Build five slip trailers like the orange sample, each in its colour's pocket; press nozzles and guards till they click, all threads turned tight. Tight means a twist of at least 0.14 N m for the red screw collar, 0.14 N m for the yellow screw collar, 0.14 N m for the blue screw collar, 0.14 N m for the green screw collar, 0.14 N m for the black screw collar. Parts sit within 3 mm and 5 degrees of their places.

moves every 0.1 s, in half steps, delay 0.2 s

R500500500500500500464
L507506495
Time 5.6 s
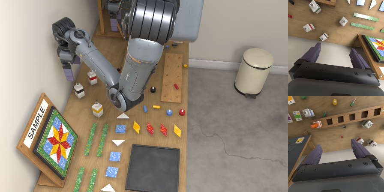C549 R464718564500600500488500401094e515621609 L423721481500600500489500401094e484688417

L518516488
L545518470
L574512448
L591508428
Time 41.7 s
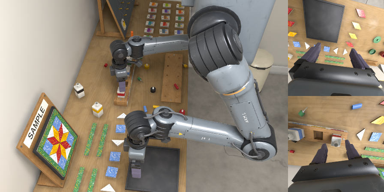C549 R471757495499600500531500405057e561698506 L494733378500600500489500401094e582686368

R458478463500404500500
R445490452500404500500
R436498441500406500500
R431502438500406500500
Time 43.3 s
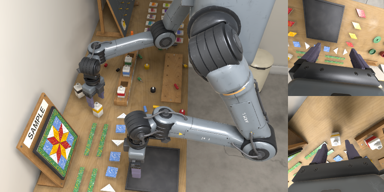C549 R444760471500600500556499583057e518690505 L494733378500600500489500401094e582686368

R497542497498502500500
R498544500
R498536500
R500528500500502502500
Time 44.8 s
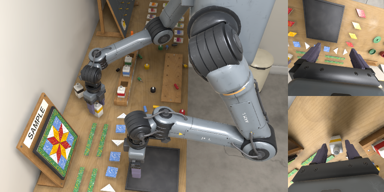C549 R443771471500600500558500582057e515689509 L494733378500600500489500401094e582686368

R500500500500500500464
hold
R500496500
R500480498
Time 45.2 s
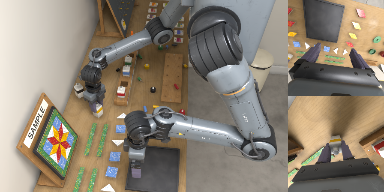C549 R443771471500600500558500582034e515689509 L494733378500600500489500401094e582686368

R500460502500504498500
R499442523500524498500
R500436551502546500500
R511458586502560500500
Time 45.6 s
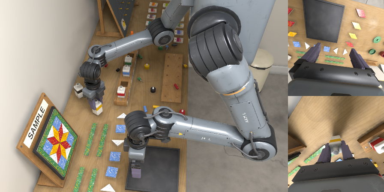C549 R443765471500600499561501579034e516690508 L494733378500600500489500401094e582686368

R523486610500568498500
R541500616500570498500
R557502606502566500500
R577502588502560500500
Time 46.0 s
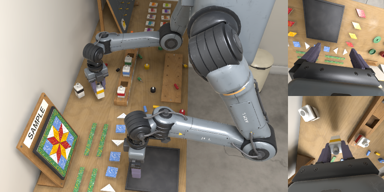C549 R447757492500600499590500543034e527694505 L494733378500600500489500401094e582686368

R588504575502556500500
R586506555502544500500
R573508538502530500500
R548512519500516500500
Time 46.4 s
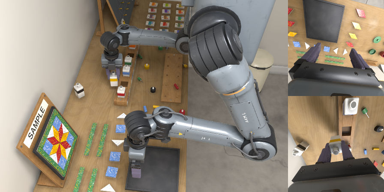C549 R464758510500600500600500499034e545698504 L494733378500600500489500401094e582686369

R522514507
R507508502
hold
hold
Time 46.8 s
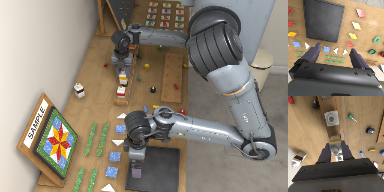C549 R473760514500600500599500488034e556698504 L494733378500600500489500401094e582686368

hold
R500504500
R501508498
R501510498
R500510500
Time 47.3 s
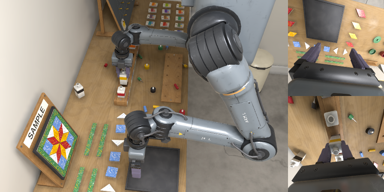C549 R473761514500600500599500489034e557698504 L494733378500600500489500401094e582686368

R500512502
R500510500
R500506500
R500502500
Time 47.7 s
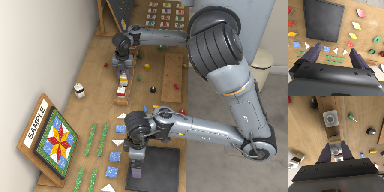C549 R473763514500600500599500489034e557698507 L494733378500600500489500401094e582686368

hold
hold
R500510500
R500520500
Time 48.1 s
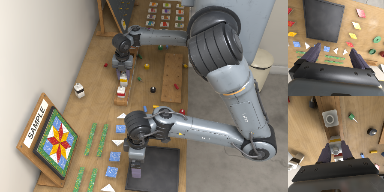C549 R473764514500600500599500489034e557698508 L494733378500600500489500401094e582686368

R500522500
R500518500
R500512500
R500508500
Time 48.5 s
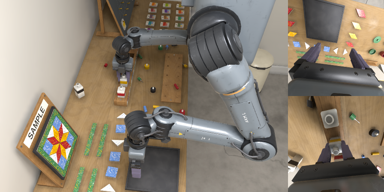C549 R473768514500600500599500489034e557698512 L494733378500600500489500401094e582686368

hold
hold
R500500500500500500523
hold
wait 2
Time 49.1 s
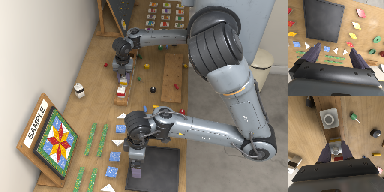C549 R473769514500600500599500488034e557698513 L494733378500600500489500401094e582686368

hold
hold
R500498498
R498480499
